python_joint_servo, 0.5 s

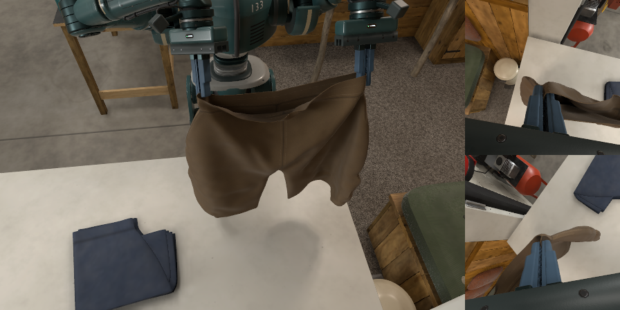R joints 123 30 -81 92 -91 98 102, 506 -115 586, 57 0 -82, -53 -76 -37, 2. L joints 149 42 -118 95 -73 78 47, 511 221 583, 57 2 -82, 0 -100 -2, 3. Torso joints 501. Base. Camera 1025 -117 1086, -57 7 -82, 12 99 0
right.servo_j([2.147, 0.524, -1.410, 1.598, -1.588, 1.717, 1.772])
right.gripper.move(0.002)
left.servo_j([2.603, 0.725, -2.063, 1.664, -1.281, 1.363, 0.822])
left.gripper.move(0.003)
torso.move(0.501)
base.move(0.000, 0.000, 0.000)

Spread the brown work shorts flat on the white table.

right.servo_j([2.148, 0.524, -1.410, 1.599, -1.588, 1.718, 1.774])
right.gripper.move(0.000)
left.servo_j([2.605, 0.726, -2.062, 1.665, -1.282, 1.364, 0.823])
left.gripper.move(0.006)
